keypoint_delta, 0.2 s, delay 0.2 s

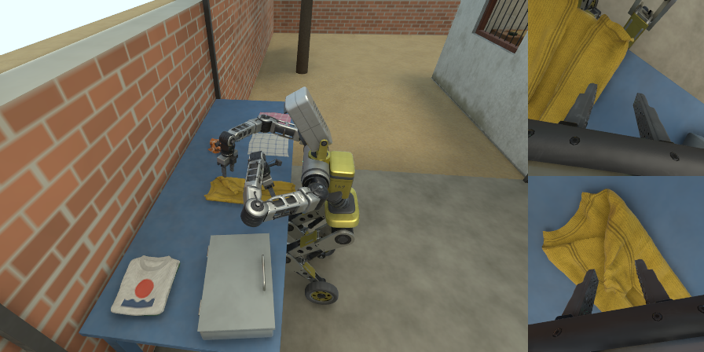R -201 905 1102, -7 100 1, 55 3 84, 50. L 27 904 943, 31 95 -3, 22 -11 -97, 50. Base. Camera 1013, -1 65 76, 100 1 0

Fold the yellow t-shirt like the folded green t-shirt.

R487494535488499513520500484 L451487481495505508463508495
